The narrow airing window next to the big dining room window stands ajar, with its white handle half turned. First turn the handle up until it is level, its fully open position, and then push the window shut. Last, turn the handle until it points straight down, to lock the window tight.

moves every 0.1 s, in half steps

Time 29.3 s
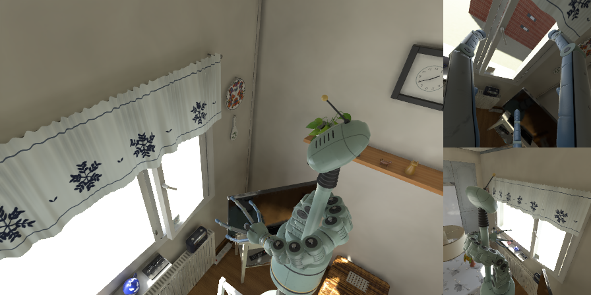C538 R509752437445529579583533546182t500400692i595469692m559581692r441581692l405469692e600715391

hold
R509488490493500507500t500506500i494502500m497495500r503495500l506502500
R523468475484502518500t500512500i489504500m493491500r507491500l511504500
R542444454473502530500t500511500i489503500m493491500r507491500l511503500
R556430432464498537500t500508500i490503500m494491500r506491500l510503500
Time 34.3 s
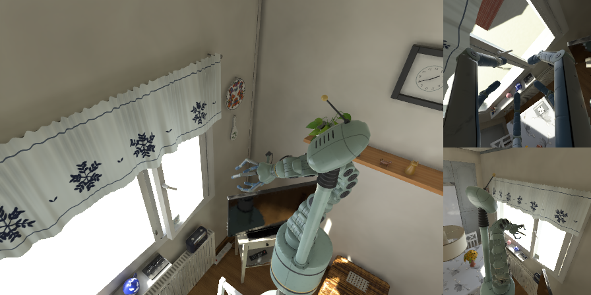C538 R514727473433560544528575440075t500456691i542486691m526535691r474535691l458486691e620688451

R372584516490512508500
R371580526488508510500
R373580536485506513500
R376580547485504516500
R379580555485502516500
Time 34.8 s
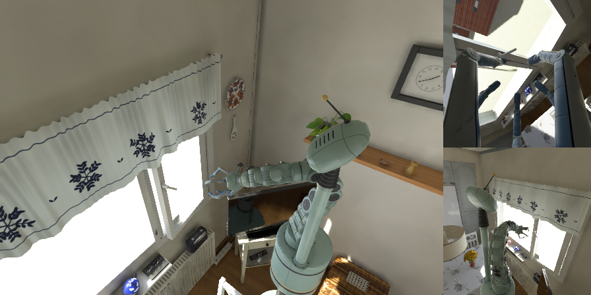C538 R480747482432560543517569430075t500456691i542486691m526535691r474535691l458486691e588688445

R384580565484500518500
R390580576484498521500
R399578584484496523500
R408578592484496523500
R425570588487494523500
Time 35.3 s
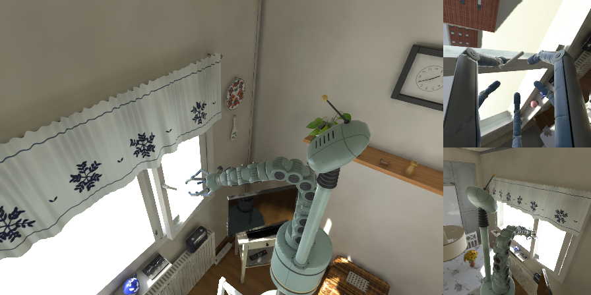C538 R453767502424555534507560420075t500456691i542486691m526535691r474535691l458486691e559697458

R445558575490494520500
R470536548494496516500
R488516522
hold
hold
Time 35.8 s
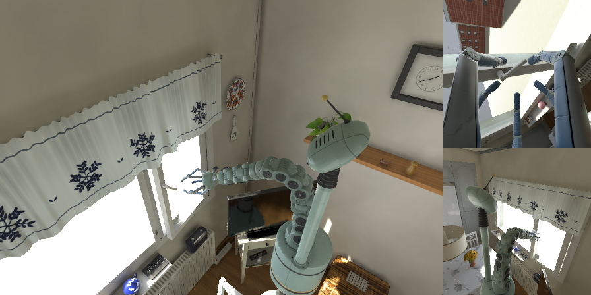C538 R447773510419549531504557418075t500456691i542486691m526535691r474535691l458486691e549704467

hold
hold
R496504502i499500500l501500500
R475514507t500503499i496501499m497496499r503496499l505501499
R451528512t500508499i488504498m493490498r507490498l512504498
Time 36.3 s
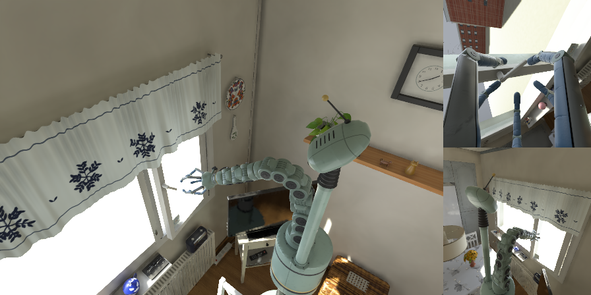C538 R443775511418549531504558418070t500458691i539487691m524533691r476533691l461487691e547705467

R436536517t500501500i498501500m499499500r501499500l502501500
R436538517t500507500i490503499m494492499r506492499l510503499
R443534515t500500501i503499501m502502501r498502501l497499501
R450528514i500500501m500500501r500500501l499500501
R462524512t500500501l497499501
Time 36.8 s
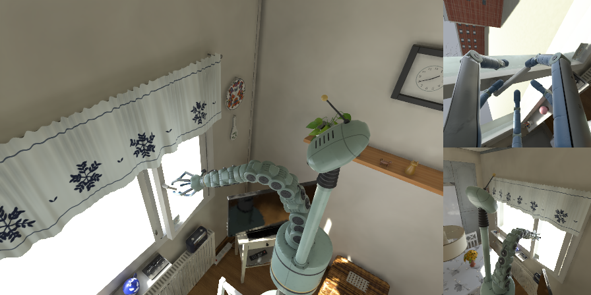C538 R429783515419550530505557418061t500462691i535489691m521529691r479529691l465489691e532714472

R471516511t500503500i498501500m499498500r501498500l502501500
R480512507t500504499i495502499m497495499r503495499l505502499
R487514502t500512497i483505496m490486496r510486496l517505496
R493508499t500504500i497501500m498497500r502497500l503501500
R496504499t500506502i497501502m498497502r502497502l503501502
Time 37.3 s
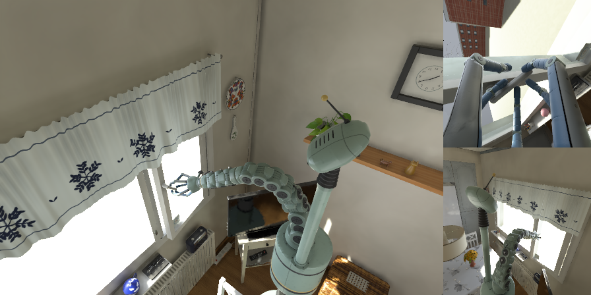C538 R424786517418549530504558418042t500471691i525492690m515521690r485521690l474491690e527718473

Rt500508502i495502502m497496502r503496502l506502502
R499502499t500512500i490503500m494491500r506491500l510503500
Ri489504500m493491500r507491500l512504500
Rt500506499i494502499m500500499r500501500l507502499
Rt500504500i492503498l508503498
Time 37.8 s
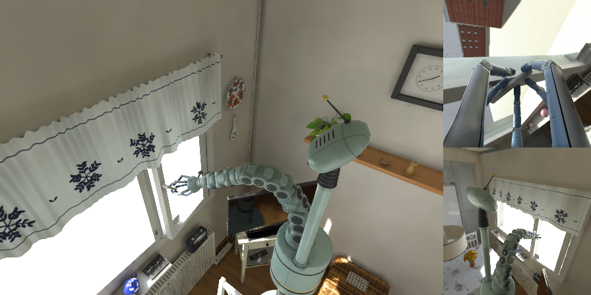C538 R424786517418549531504558418027t500485691i521493693m514519692r488517692l479493693e527718473

Rt500503499i489504496m493491496r506492497l511504496
R499500499500500500500t500513494i475508489m483477490r516478490l526508489
Rt500523488i461513480m474465481r524466481l540513480
Rt500523488i455515476m471461476r527462476l545515475
Rt500515492i462512480m473463478r526464477l540513478
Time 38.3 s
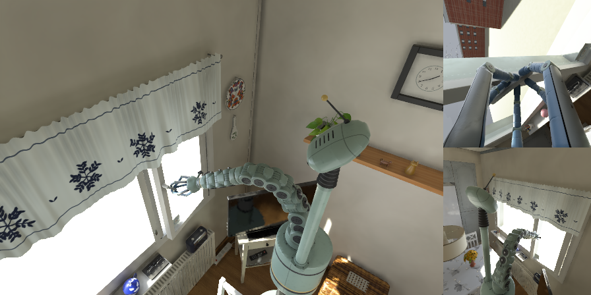C538 R424787517419550531504557418016t500498685i511496689m513518691r489516692l485495692e527718473

R501496501504498498500t500512494i466511483m473463479r526465478l538513479
R503490506514498494500t500510495i473509488m474465481r525465479l536513480
R503484508524498489500t500509495i475509488m474466481r525466479l535513480
R503482508529498486500t500508496i476509489m474467482r524467480l534513481
R503480508532498486500i477509490m474468482r524468480l533513482
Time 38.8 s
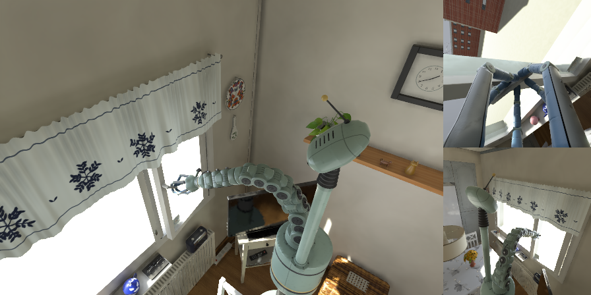C538 R425784518425553539511568428017t500498686i512496689m513518691r489516692l485495692e526716470

R503480508533498487500t500507497i478509491m474469483l532514483
R503478506535498486500i479509491m474469483r523468481l531514482
R503478506533498484500i480509492m474470483r523469481l531514483
R502478504532498486500t500506497i481509492m474471483l530515483
R500478503532496486500i482509493m474472484r523470482l529515483
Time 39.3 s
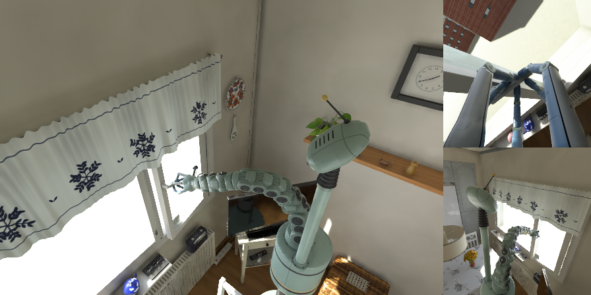C538 R426780520434552554523583449017t500498686i511496689m513518691r489516692l485495692e523716461

R500478503533496484500t500505498i483509493m474472484r522470482l529515484
R500478500533496484500i484509494m474473485l528516484
R499478499533498484500i485509494m474473484l528516484
R497478497532496486500t499504498i486509495m474473485l528516484
R497482497528496487500i487509495m474474485r522471482l527516484
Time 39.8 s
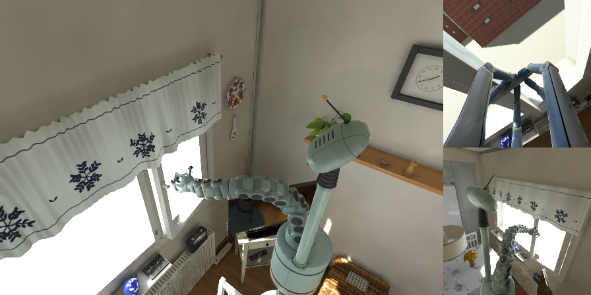C538 R426774521441545567538589474017t500497686i511496689m513518691r488516692l485495692e519719452

R497484497521496489500t499503498i487509495m474474485r522471482l527516484
R494490500514498494500t499503499i488509496m474475485r522471482l527516484
R489494503506498500500t499503499i489509496m473474485r522471482l527517484
R481496509501502501500t499503499i488509496m472474484r523470481l528517484
R469496513500504503500i489509496m472474484l527517483
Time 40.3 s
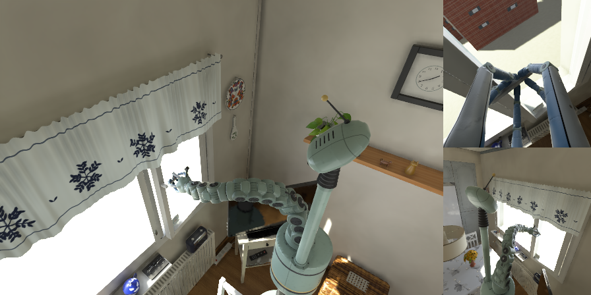C538 R424773522446542573541589479017t500497686i511496689m513518691r488516692l485495692e515722451

R463496517501506501500t499502499i490509497m472475485r522470482l527518484
R461496519501508501500t499502499i491509497m472475485l526518484
R464496519500506503500t499501499i491509497m472475485r522471482l526518484
R468496517500504503500t499501500i491509497m472475485r522471482l526518485
R477496514501502501500t499501500i492508498m472476485r522471482l526518485
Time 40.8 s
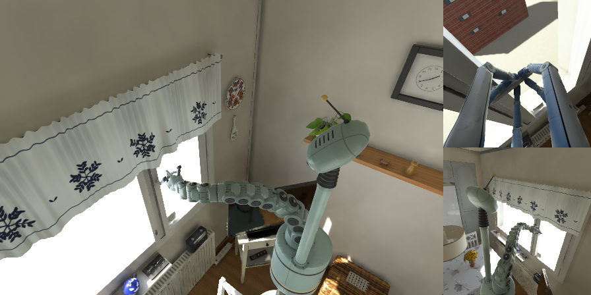C538 R416773526453543577539588475018t500497686i511496689m513518691r488516692l485495692e504731455

R482496511501502501500t499502500i491509497m471475484r523470481l526519484
R486496509t499501499i492508497m471475484r523470481l526519484
R490496508500498503500t499500500i492508498m472476485r522471482l525519485
Rt499499500i493507498m472477485r522472482l524518485
Rt499500500i493507498m471476485r523471482l525519485
R493496507501496501500t499501500i492508498m471476485r523470481l525519485
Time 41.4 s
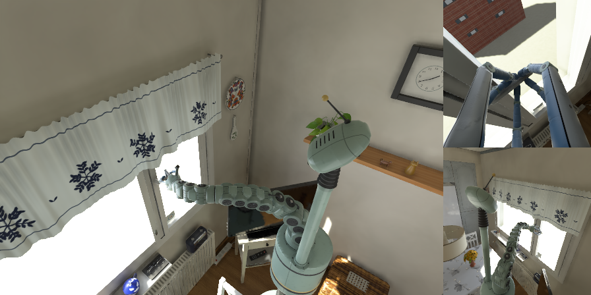C538 R414773528456543579539588474018t500496687i511496689m513518691r488516692l486495691e500735456

Rt499502499i492508497m470475484r524469480l526520484
Rt499502500i492508498m470475484r524469480l526520484
R493498507499496504500t499501500i492508497m470475484r524469480l525520484
R496502507491494510500t499501500i492508497m470475484r524469480l525520484
R499510507482494519500t499500500i492508498m471476485r523470481l525519485
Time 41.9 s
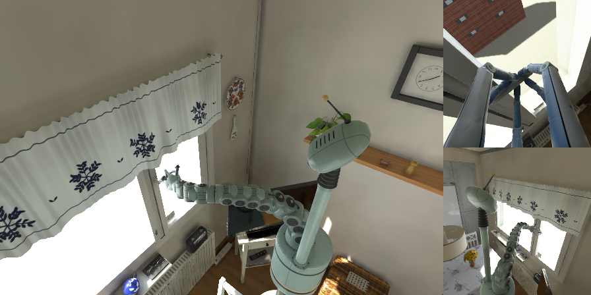C538 R414773528455543578537589472018t500497687i512496689m513518691r488516692l486495691e501734457

R500518508474496525500t499500500i493507498m472477486r523471481l524519486
R499522507467498527500t499500500i493507498m472477486r523471482l523518486
R497524506466498529500t499500500i493507498m472477486r523471482l523518486
R497522506465498530500t499500500i493507498m472477486r523471482l523518486
R496524504466498529500t499500500i493507498m472477486r523471482l523518486
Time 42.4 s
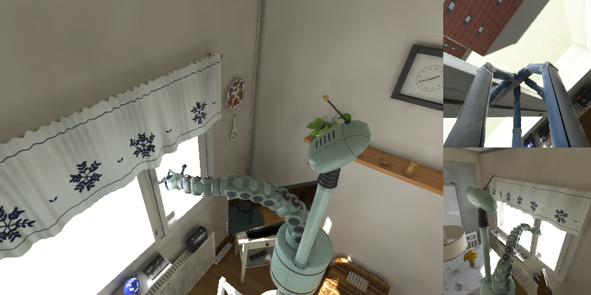C538 R414778528445549567519586453019t500496687i511496689m513518691r488516693l486495691e507727462

R494524503466498529500t499500500i493507498m472477486r523471482l523518486
R493524502466498529500t499500500i493507498m472477486r523471481l523518486
R493522499466498529500t499500500i493507498m472477486r523471481l523518486
R491522498466498529500t499501500i493507498m472477486r524470481l524519486
R490522496465498530500t499501500i493508498m472476486r524470481l524519486
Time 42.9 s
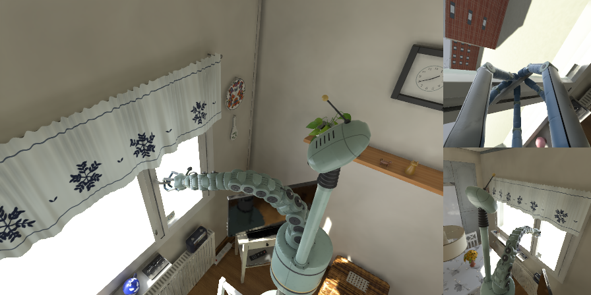C538 R412784526431551551499570428019t500496687i512496689m513518691r488516693l486495691e513725469

R490522496465498530500t499501500i493508498m472476486r524470481l524519486
R488520495466498529500t498500499i493507498m472477486r524470481l523518486
R487518494466500529500t498500500i494507498m473477487r523471482l522518487
R487518494466500529500t498500500i494507498m474478487r522472482l522517487
R485516492467500530500t498502499i493508498m472476486r524469480l525519485
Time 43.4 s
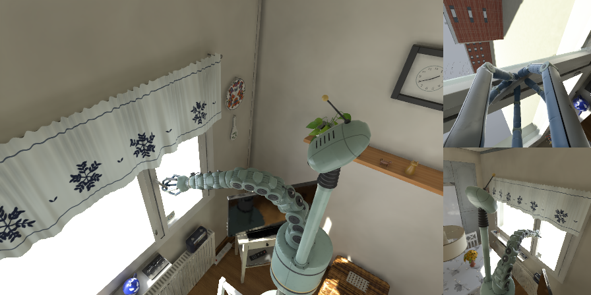C538 R410788523419546537485544412019t500496687i512496689m513518691r488516692l486495691e515727475

R485516492467500530500t498502499i492508498m471475486r525469480l525519485
R484514491467498530500t498501499i492508498m471476486r525469480l525519485
R484512491467498530500t498501499i492508497m471476485r525469479l525520484
R484510491467500530500t498501500i492508498m471476486r525469480l525519485e497530527
R484510491470502527500t498502500i492509498m470475485r526468479l526520484e496528529
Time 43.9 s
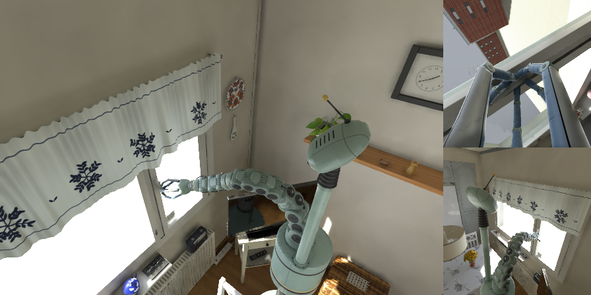C538 R407791519410536525479516403018t500496686i512496689m513518691r488516692l486495691e516734479

R487506494477502522500t498503499i491509497m469473483r527466477l528521483e494526522
R489504498484500515500t498503499i491509497m469474484r526467478l527521483e497520519
R492502500492500509500t498501499i492509497m470475485r525468479l525520484e499512513
Rt498500500i493508498m471476486r525469480l522519487
Rt500506496i492508497m471477486r524469480l511515493
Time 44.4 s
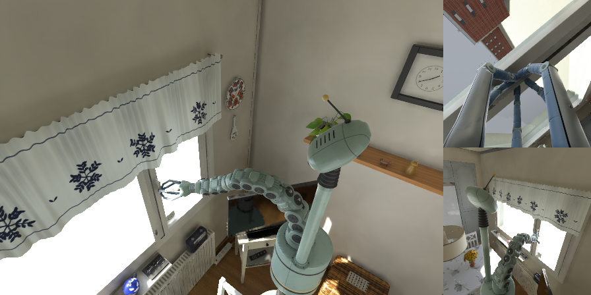C538 R405791517406528521478499402018t500497686i511496689m513518691r488517693l492497688e515737482

Ri492508498m471477486r524469480l512515494
Ri492508497m474475486r524470481l513512494
Rt500502499i496504499m486489495r512485492l506507497
Rt500499501i501500500m500500501r500500501l501500500
R491500498t500498501m501501500r500501500l499500500
Rt500498500i502499500m501501500r499501499l499500500
R493500496500500503500t500497500i503499500m501502500l498499500
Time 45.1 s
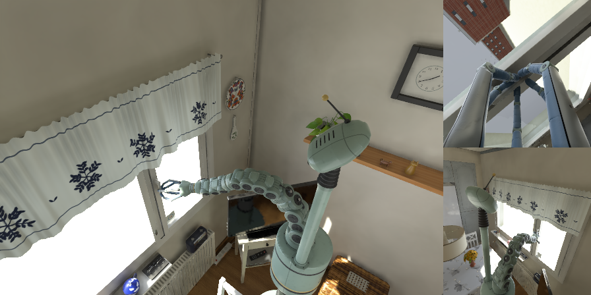C538 R405791517406527521478498402022t500497686i512496689m514519690r486520694l491497688e515737482

R496500496501500501500t500496500i504499500m502502500r499502499l496499500
R498500496t500484504i510497501m506508501r496505499l486495502
R505498494t500476505i515495502m510514501r493509499l476492504
R524494492t500474504i518494501m511516501r492511499l468489504
R546492491499500499500t500479502i517495500m509512500r493510499l468490501
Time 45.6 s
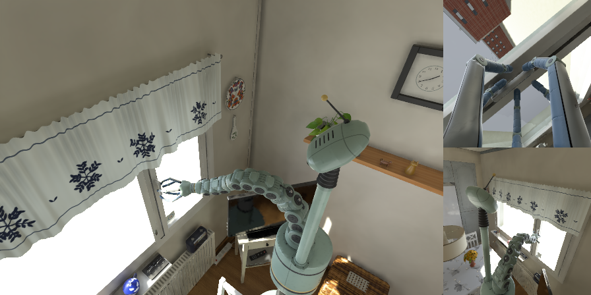C538 R407790516406526521478499402059t500471690i529491691m525534691r479529692l467489691e516736480

R570486488t500487501i511496500m503505500l489496500
R586476483m500499500r499502500l502501501e557450482
R587478482m498497500l508503500
R571480484m497496500l505502500
R546492491t500499500
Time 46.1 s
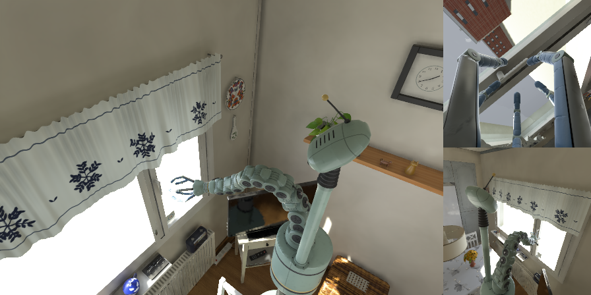C538 R425785513406526521478499402074t500459691i540487691m527537691r475534691l459487691e529725475

R520496496
R506504500
hold
hold
hold
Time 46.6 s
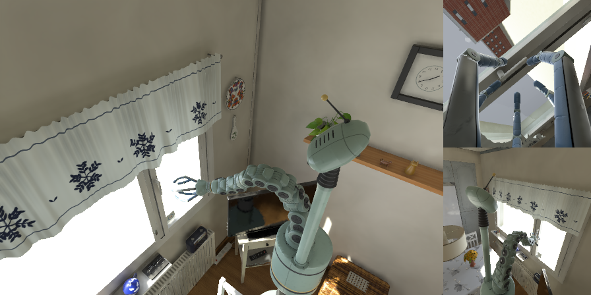C538 R429784512406527521478499402073t500458691i540487691m525535691r475534691l460487691e531724475

hold
hold
hold
hold
hold
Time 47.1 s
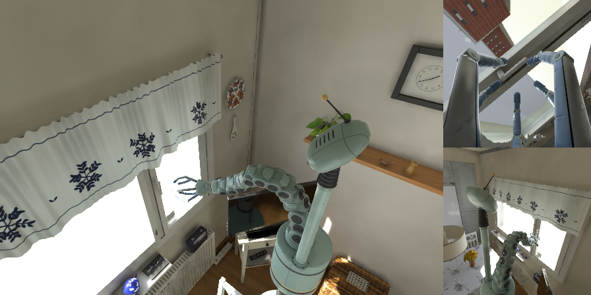C538 R429784512406527521478498402073t500458691i540487691m525535691r475534691l460487691e531724475

done
